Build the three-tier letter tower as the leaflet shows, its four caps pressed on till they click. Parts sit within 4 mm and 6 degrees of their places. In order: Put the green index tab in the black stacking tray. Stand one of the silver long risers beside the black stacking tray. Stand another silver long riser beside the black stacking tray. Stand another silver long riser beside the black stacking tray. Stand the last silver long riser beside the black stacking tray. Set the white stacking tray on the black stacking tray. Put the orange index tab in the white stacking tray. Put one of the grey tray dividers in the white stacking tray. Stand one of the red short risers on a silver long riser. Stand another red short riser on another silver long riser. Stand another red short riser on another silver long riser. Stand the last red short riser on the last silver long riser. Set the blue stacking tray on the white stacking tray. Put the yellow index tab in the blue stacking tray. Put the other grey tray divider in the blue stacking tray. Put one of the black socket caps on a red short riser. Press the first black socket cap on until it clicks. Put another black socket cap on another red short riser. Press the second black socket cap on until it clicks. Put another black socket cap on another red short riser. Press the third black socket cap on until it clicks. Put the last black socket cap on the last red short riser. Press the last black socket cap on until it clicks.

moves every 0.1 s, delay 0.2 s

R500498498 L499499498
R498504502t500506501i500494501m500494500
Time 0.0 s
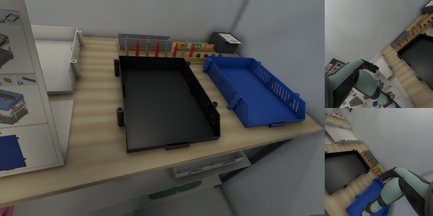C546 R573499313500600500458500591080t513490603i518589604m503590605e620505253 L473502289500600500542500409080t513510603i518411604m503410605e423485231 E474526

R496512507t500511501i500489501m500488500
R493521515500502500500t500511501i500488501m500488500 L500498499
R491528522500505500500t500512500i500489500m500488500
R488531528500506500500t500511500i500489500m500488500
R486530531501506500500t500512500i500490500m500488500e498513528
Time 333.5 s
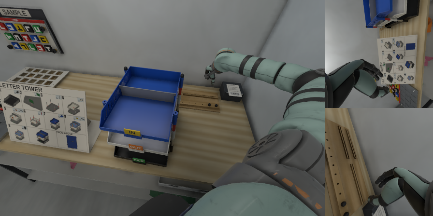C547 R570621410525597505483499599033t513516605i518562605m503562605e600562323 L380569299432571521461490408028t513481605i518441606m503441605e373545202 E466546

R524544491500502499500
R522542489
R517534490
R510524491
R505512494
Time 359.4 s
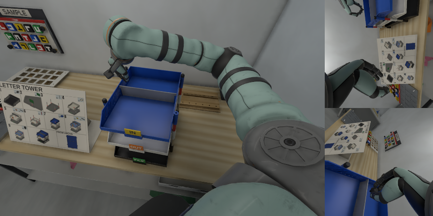C547 R469578359518597519428500569011t513526604i518550605m503550605e549556345 L380569298432571521461490408028t513481605i518441606m503441605e374545202 E466546

B489510472
B484516459
B480521447
B477524437
B474527431
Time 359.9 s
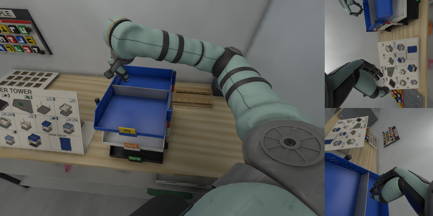C547 R469578359518597519428500569011t513526604i518550605m503550605e551555341 L381569298432571520461489408028t513481605i518441606m503441605e373544201 E466546

B473528429
B474528429
B476526432
B478523440
B481519450
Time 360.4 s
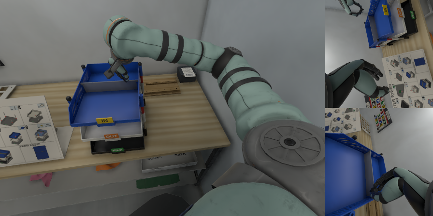C547 R468578360518597519428499569011t513526604i518550605m503550605e551556343 L380569299432571521461490408028t513481605i518441606m503441605e372545204 E466546

B486514463
B491509477
B496504490
hold
hold
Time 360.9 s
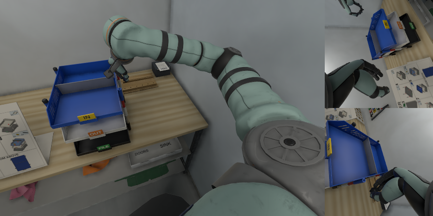C547 R468578360518597519428499569011t513526604i518550605m503550605e549556347 L380569299432571521461490408028t513481605i518441606m503441605e374545204 E466546

hold
R502497497500500500500
hold
hold
hold
